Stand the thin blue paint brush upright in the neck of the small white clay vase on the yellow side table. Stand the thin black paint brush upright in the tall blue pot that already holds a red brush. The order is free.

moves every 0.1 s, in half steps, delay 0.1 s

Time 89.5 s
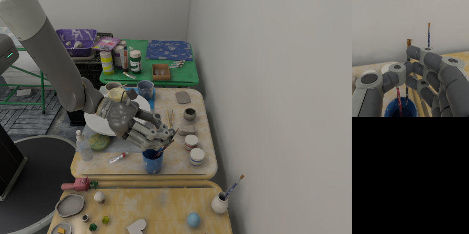C542 R499619359591538482480501402000t500493674i530502676m500511678r470502675e409498363

R486538502
R488534501
R488530503
R490526503
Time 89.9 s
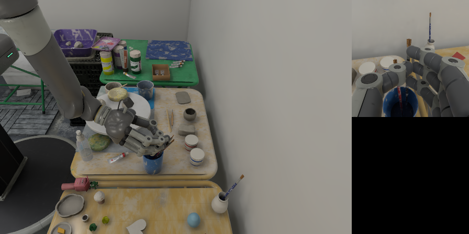C542 R496627360591538482480501402000t500493674i530502676m500511678r470502675e413504360

R490524501
R492520500
R492518502
R494516502
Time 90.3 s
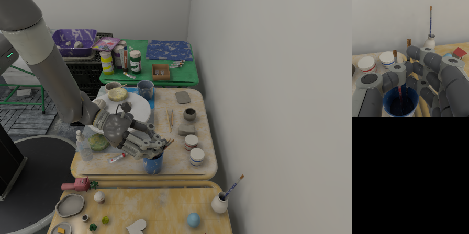C542 R494631360591538482480501402000t500493674i530502676m500511678r470502675e415509358

R496514501
R496512501
R496508501
hold
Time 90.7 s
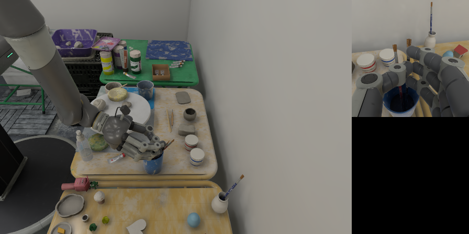C542 R493634360591538482480501402000t500493674i530502676m500511678r470502675e416511358

hold
hold
Rt500514492i500497497m500490495r500498498
Rt500497498i500510501m500503499r500511502
Rt500478501i500519501m500515500r500520502
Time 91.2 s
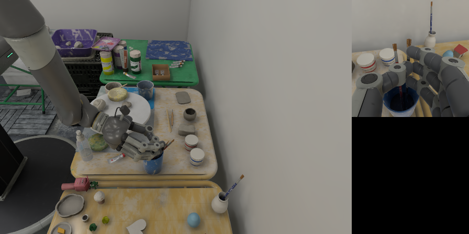C542 R493634360591538482480501402000t500493674i530502676m500511678r470503675e416512357

Ri500525502m500513500r500527503
Rt500476502i500520501m500518500
Rt500485501i500515501m500512500r500513501
hold
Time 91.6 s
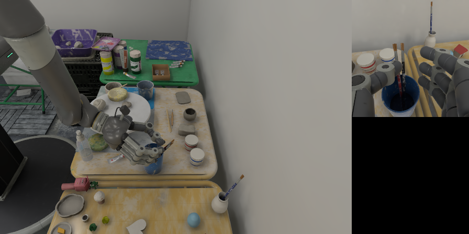C542 R493634360591538482480501402034t500471675i530527677m500528678r470529678e416512357

Rr500503500
hold
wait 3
R494498502
R482490503
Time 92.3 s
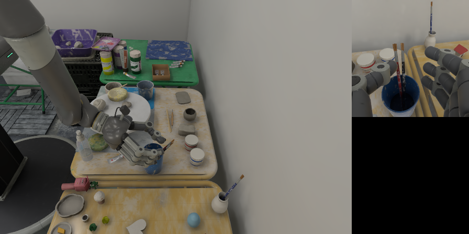C542 R493634360591538482480501402045t500465676i530533678m500533678r470533678e416512357

R470480504e488472508
R464470506e482462509
R459456510
R453442509
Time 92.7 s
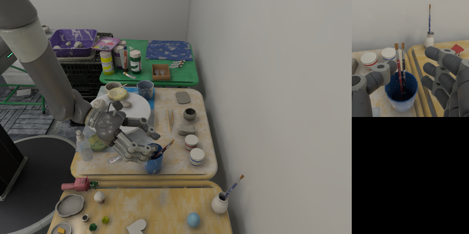C542 R487629362591538482480501402045t500465676i530533678m500533678r470533678e413506358

R453432509
R455428509
R459434510
R465446508
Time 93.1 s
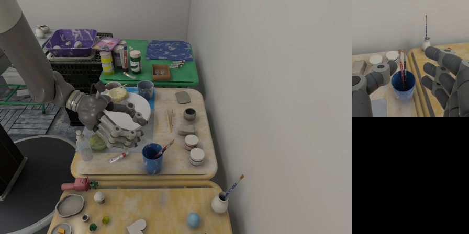C542 R477614363591538482480501402045t500465676i530533678m500533678r470533678e403492362

R476466505
hold
R500500500
hold
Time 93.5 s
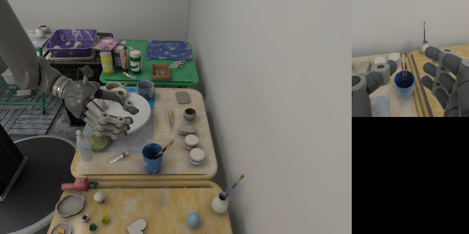C542 R471606365591538482480501402045t500465676i530533678m500533678r470533678e395483365

hold
hold
hold
hold
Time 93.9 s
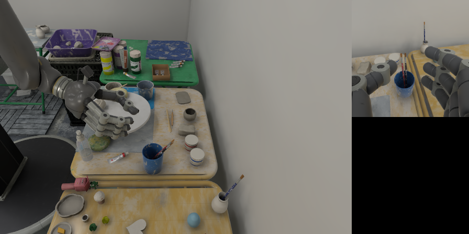C542 R471606365591538482480501402045t500465676i530533678m500533678r470533678e395483365

hold
hold
hold
hold
